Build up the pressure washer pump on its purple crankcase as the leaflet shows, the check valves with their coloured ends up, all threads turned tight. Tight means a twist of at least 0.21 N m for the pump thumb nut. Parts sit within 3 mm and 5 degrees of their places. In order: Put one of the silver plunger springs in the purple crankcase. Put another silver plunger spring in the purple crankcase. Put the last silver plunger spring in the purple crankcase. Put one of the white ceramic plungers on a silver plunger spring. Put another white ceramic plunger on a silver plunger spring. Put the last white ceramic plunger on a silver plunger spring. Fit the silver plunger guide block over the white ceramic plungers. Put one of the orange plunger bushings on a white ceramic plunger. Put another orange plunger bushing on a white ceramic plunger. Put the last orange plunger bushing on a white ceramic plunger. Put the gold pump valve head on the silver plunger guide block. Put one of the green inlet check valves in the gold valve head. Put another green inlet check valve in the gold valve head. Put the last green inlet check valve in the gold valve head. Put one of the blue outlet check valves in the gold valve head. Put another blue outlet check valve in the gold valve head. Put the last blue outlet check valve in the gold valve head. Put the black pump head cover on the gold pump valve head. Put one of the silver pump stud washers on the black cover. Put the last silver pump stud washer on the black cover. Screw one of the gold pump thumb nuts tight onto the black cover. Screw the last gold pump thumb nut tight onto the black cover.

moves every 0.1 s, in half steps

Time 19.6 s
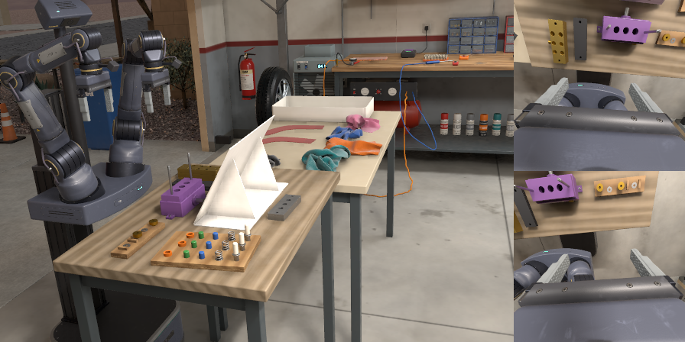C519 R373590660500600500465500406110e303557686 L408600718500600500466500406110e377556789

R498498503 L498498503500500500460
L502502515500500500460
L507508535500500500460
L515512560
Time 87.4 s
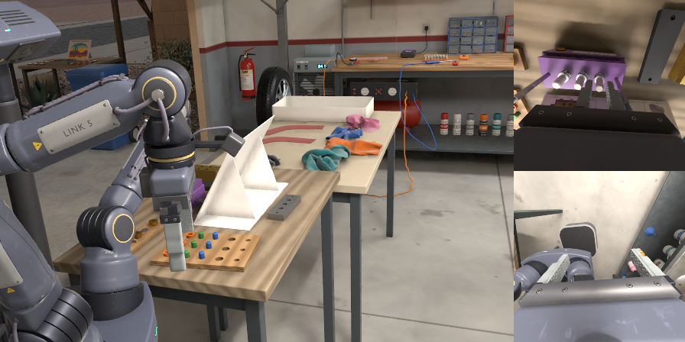C519 R470590426500600500503500400110e396557423 L429654696500600500535500594024e429594617

L500478496
L502458489500502500500
L504458465500512500500e511464469
L510470436500522500500
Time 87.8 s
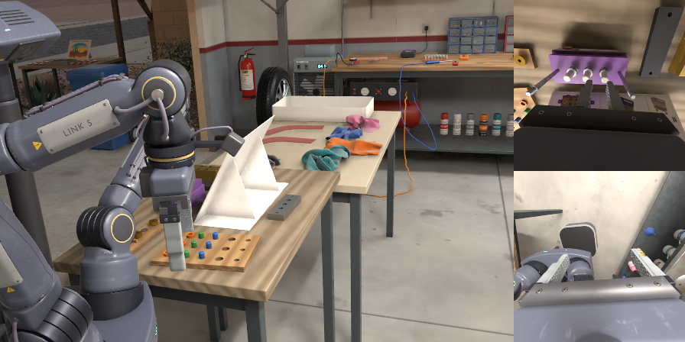C519 R470590426500600500503500400110e396557423 L429647691500600500541500591024e430590614

L513484408500534500500
L508496389500544500500
L505508375500556500500
L500514372499564502500
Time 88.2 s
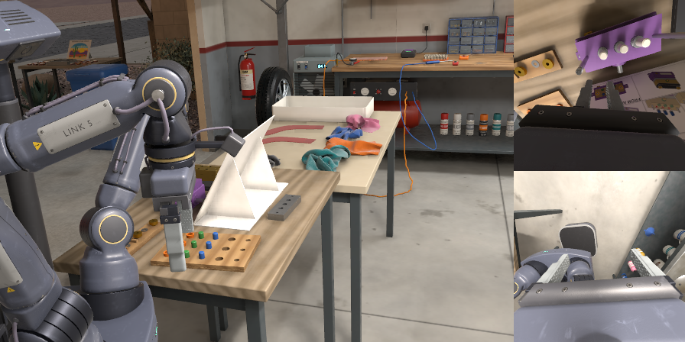C519 R470590425500600500503500400110e396556423 L431648667500600501571499571024e428569594

L492520372499568502500
L487522373499568502500
L483524373497568501500
L479528376497564501500
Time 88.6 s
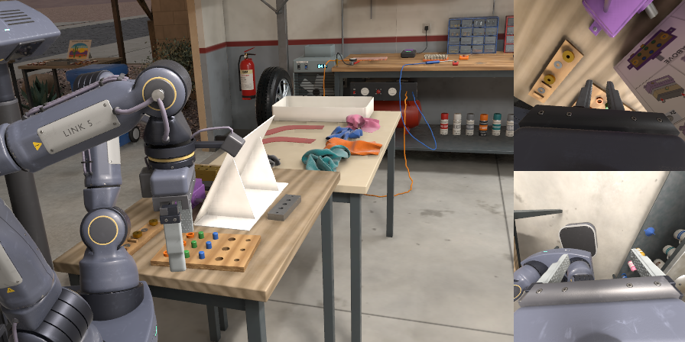C519 R470590426500600500503500400110e396557423 L428653640500600500597499526024e400557579

L474530387500556500500
L473530400500548500500
L480526428499534502500
L488522451499524502500
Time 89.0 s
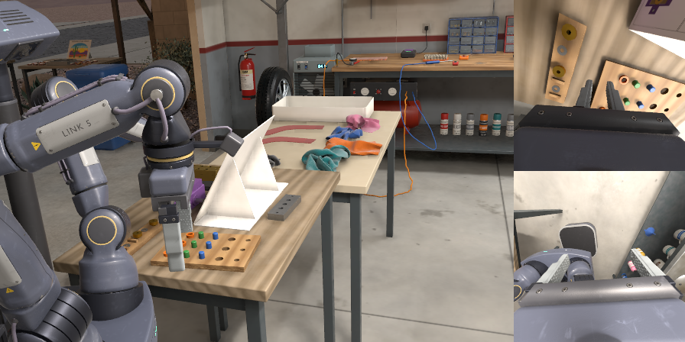C519 R470590426500600500503500400110e396557423 L423659621501600501600500494024e376560575

L495514474499512502500
hold
hold
L501498498500500500500
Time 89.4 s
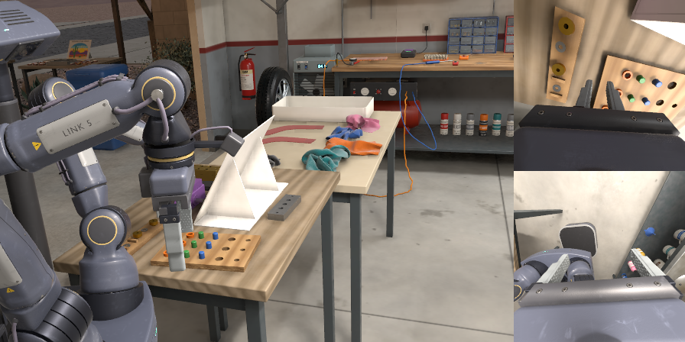C519 R470590426500600500503500400110e396557423 L423660619500600500600500491024e374560574

hold
hold
B506498500
B517493500
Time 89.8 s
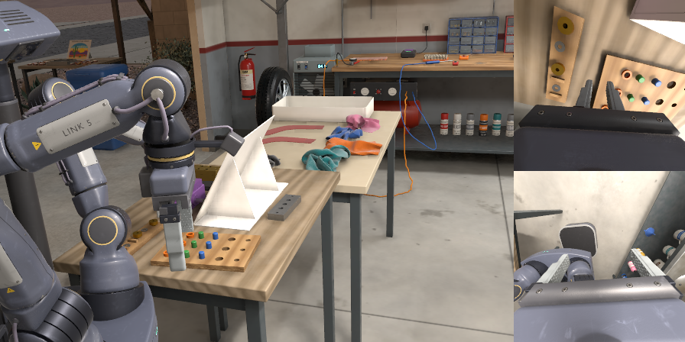C519 R471590425500600500503500400110e397557423 L424660619500600500600500490024e375560574

B530488500
B541484500
B549482500
L500500500 B555479501
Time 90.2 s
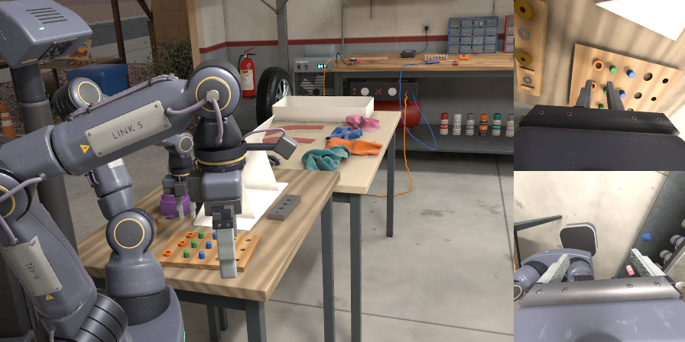C519 R491590418500600500503500400110e414557417 L443660612500600501600500490024e392560568

B557478501
B558478500
B554480500
B546483500
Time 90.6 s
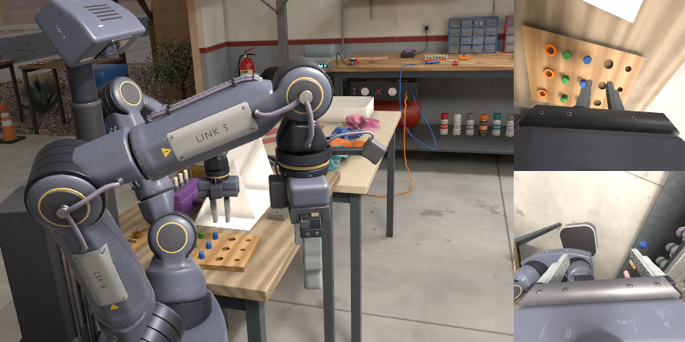C519 R516590410499600500503500400110e439557409 L469661604500600501600500491024e416560560

B535487500
B524491500
B511495500
hold
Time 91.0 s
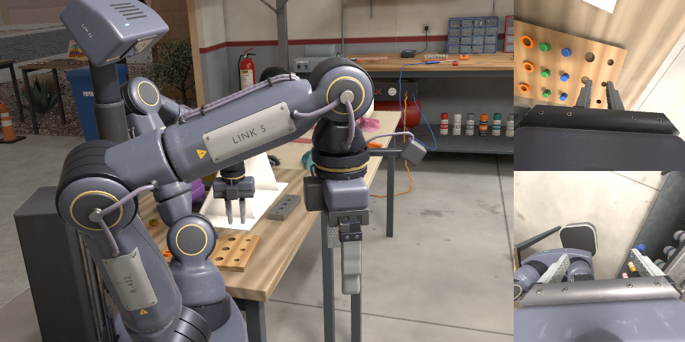C519 R525590407500600500503500400110e450557405 L477660600500600501600500491024e428560556

hold
hold
hold
hold
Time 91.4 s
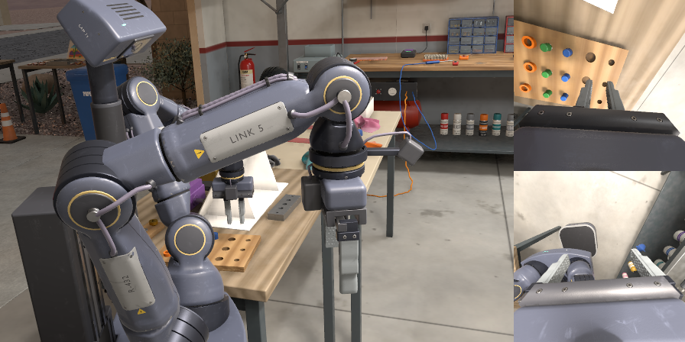C519 R524590407500600500503500400110e450557405 L477660601500600501600500491024e428560556

hold
hold
L517502519500502500540
L535504539500504500540
L555506563500508500540
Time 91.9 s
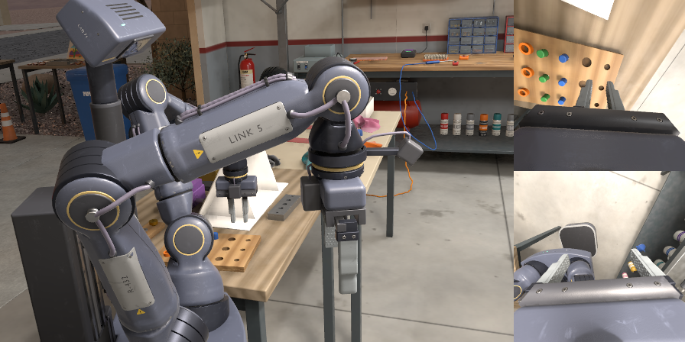C519 R524590407500600500503500400110e450557405 L480661605500600500599500489030e435559558

L567506582500510500540
L573506597500514500530
L569508599503514499500e672532528
L564514608503516499500
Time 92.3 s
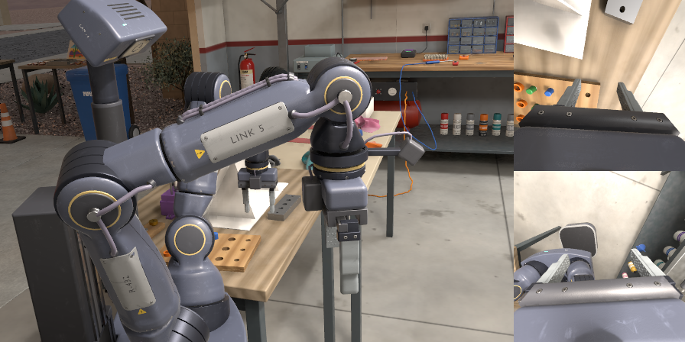C519 R524590407500600500503500400110e450556405 L495662625499600501598501480064e473560563

L557514611501518498500
L553514613499518497500
L548516615501516498500
L539518610500514500500
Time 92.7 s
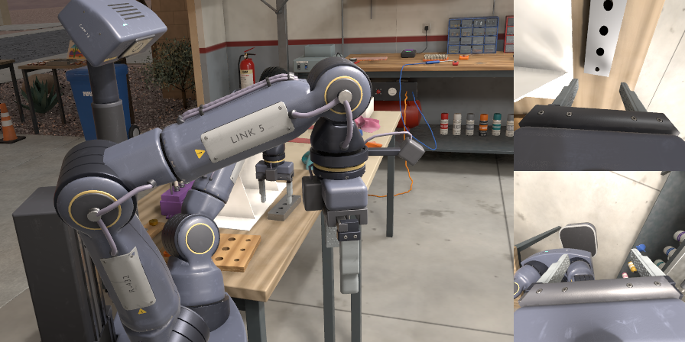C519 R524590407500600500503500400110e450557405 L508666650500600500594500467074e492577579

L532516598501512498500
L520516575501508498500
L509514547501504498500
L502508524
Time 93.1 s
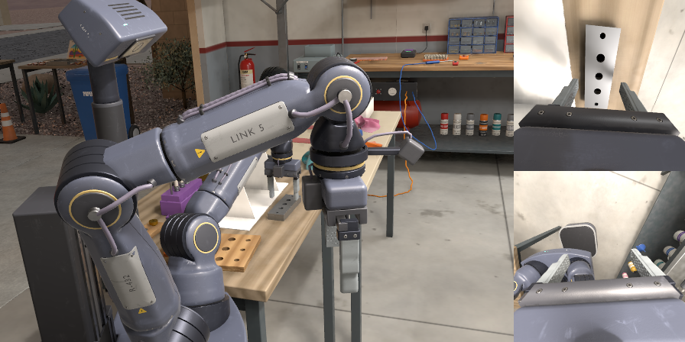C519 R524590407500600500503500400110e450557405 L513671666500600500592500461074e495593592

hold
hold
hold
L498498499
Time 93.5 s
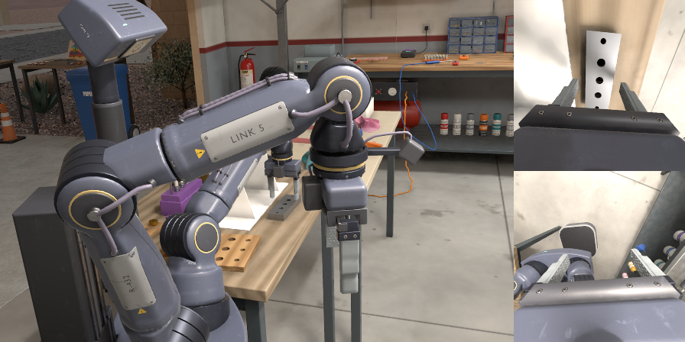C519 R524590407500600500503500400110e450557405 L513671667500600500592500461074e495594593

L498506499
L497522498
L498532496
L499534497
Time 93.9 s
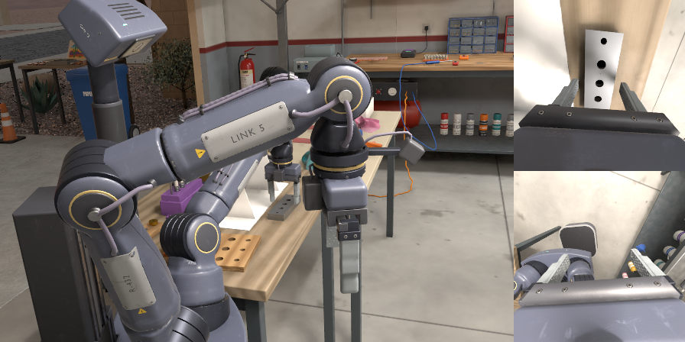C519 R524590407500600500503500400110e450557405 L513675667500600500592500461074e496596593

L498528499
L497522498
L498512499500500500500
hold
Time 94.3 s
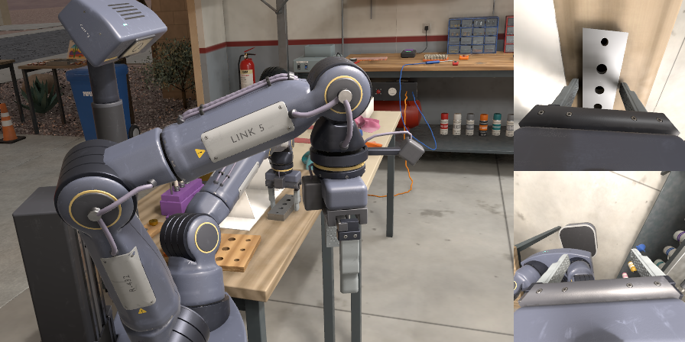C519 R524590407500600500503500400110e450557405 L513681667500600500592500461074e496598594

hold
hold
L498498496500500500460
L497498498500500500460
L498498499500500500460
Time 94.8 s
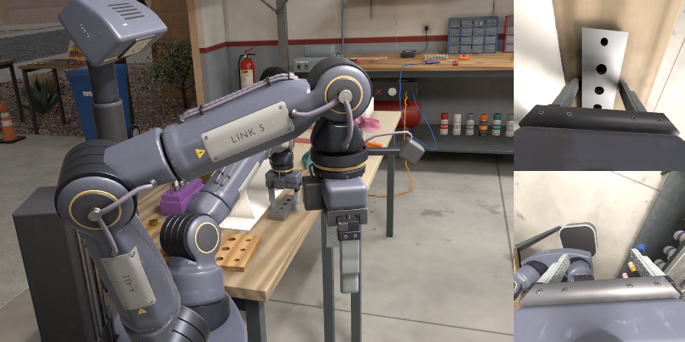C519 R524590407500600500503500400110e450557405 L513681667500600500592500461074e496598594

hold
L499498497500500500460
L498498499500500500490
L498498499500500500490
L498498499500500500490
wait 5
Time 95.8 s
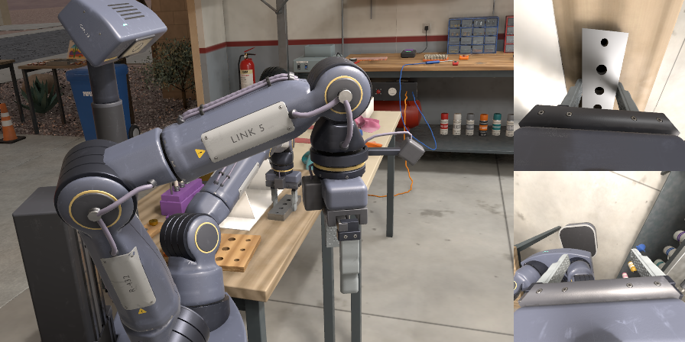C519 R524590407500600500503500400110e450557405 L513681667500600500592500461056e496598595

L496482495
L494464490
L484450472
L474446450
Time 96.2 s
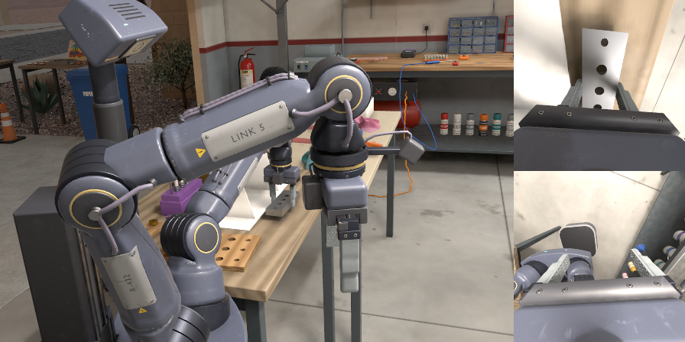C519 R524590407500600500503500400110e450557405 L511674663500600500592500461056e495593592

L464448427
L456454413500498500500e474414431
L451460406
L451464403500498500500
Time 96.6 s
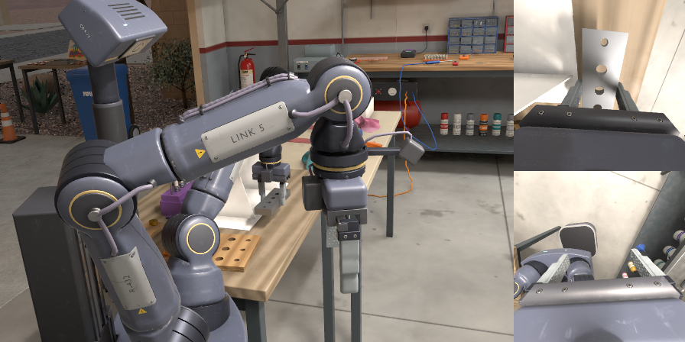C519 R524590407500600500503500400110e450557405 L502666645500600501592500462056e489574578

L451468403500496500500
L450470400
L448472399499498502500
L448474399
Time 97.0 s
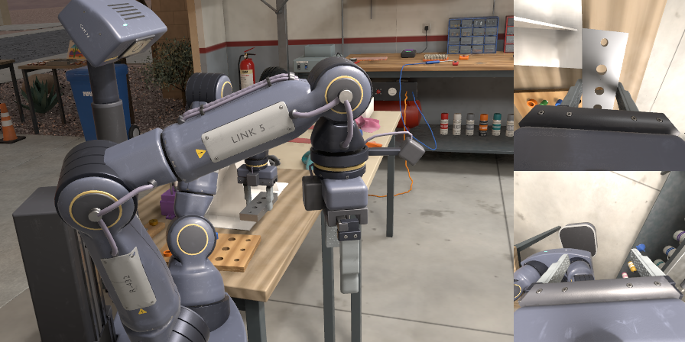C519 R524590407500600500503500400110e450557405 L492661623500600501593500463056e470560564

L450480400498498499500
L451484403
L455486415500498500500
L461488428
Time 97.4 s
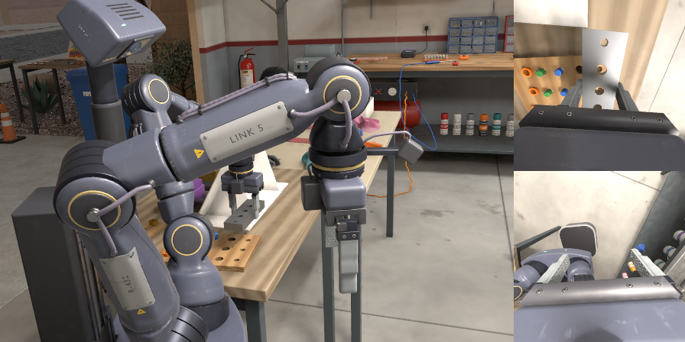C519 R524590407500600500503500400110e450557405 L482658603501600501593500464056e434559559

L473496447
L483502466499498502500
L491502483
hold
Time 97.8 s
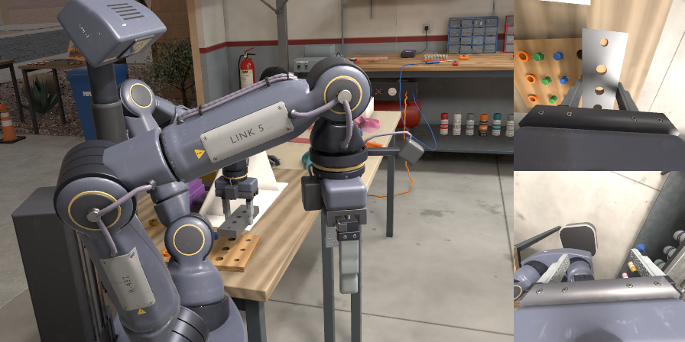C519 R524590407500600500503500400110e450557405 L479659597500600500594500465056e425561556

hold
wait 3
L497496501
hold
hold
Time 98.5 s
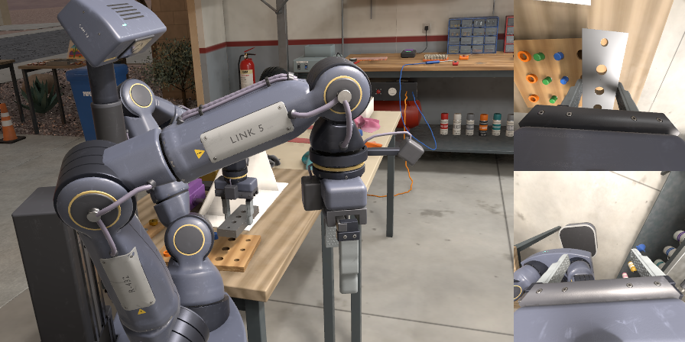C519 R524590407500600500503500400110e450557405 L479659597500600500594500465056e425561556

hold
B497501500
B490504500
L497496501 B479508500
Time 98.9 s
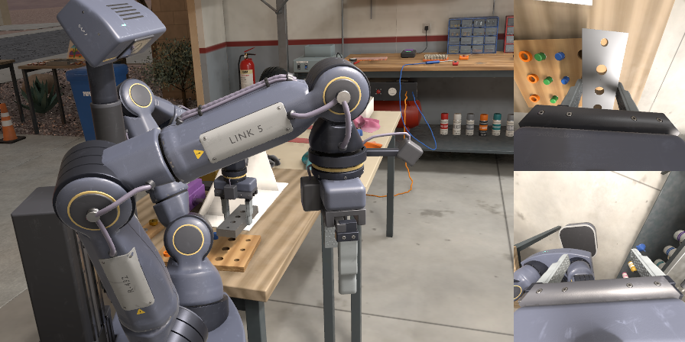C519 R523590407500600500503500400110e449557405 L478659598500600500594500465056e423561557

B468512500
B458515500
B451518500
B445520500
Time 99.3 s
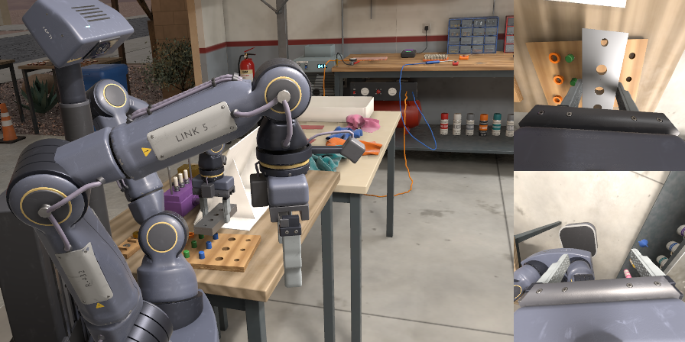C519 R505590413500600500503500400110e431557411 L460659604500600500594500465056e405561562

B442521500
B440522500
B437523500
B442522500
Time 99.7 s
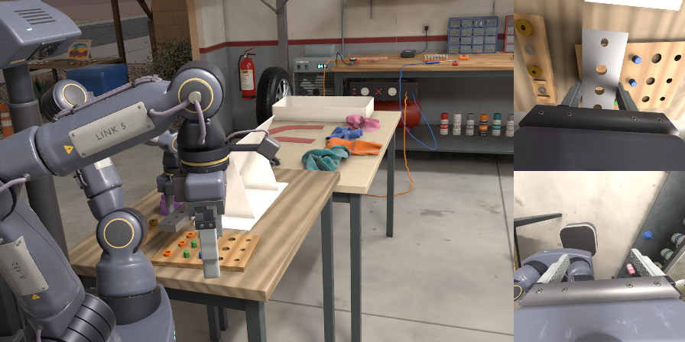C519 R478590422500600500503500400110e405557420 L433659612500600500594500465056e379561571

B446520500
B453516500
B459514500
B471511500
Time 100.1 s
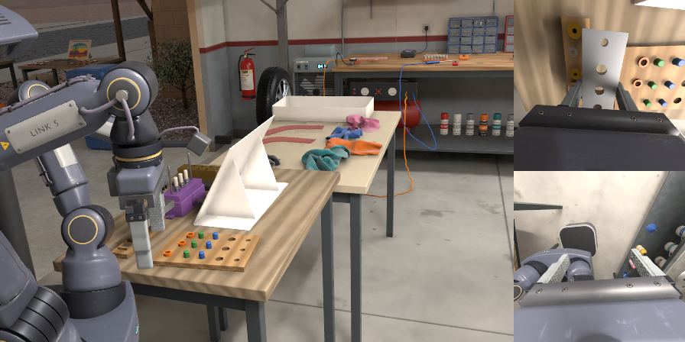C519 R456590429500600500503500400110e383557427 L411659619500600500594500465056e358561578

B481507500
B491503500
hold
hold
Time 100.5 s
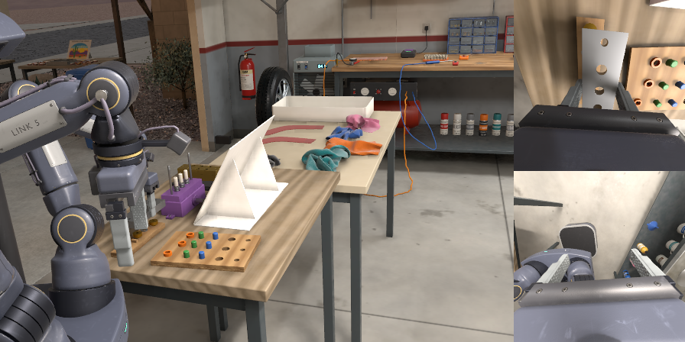C519 R451590431500600500503500400110e378557428 L406659621500600500594500465056e353561580

hold
hold
hold
hold
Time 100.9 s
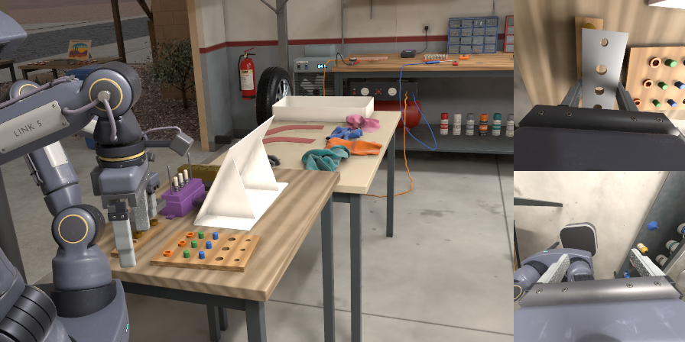C519 R452590431500600500503500400110e378557428 L407659621500600500594500465056e353561580

hold
L506488513
L516480528
L526472546
